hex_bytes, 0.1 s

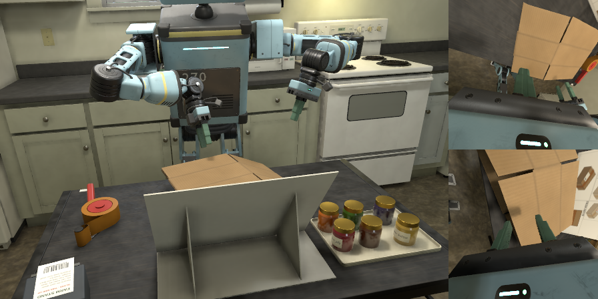R -82 462 1164, 23 85 -47, 37 -52 -77, 50. L 239 380 1180, -34 93 -17, -83 -38 -41, 0. Base. Camera 1362, -1 39 92, 100 3 0

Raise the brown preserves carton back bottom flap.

7F177D88774E80C80B8C3800800800800800800FEC800800800
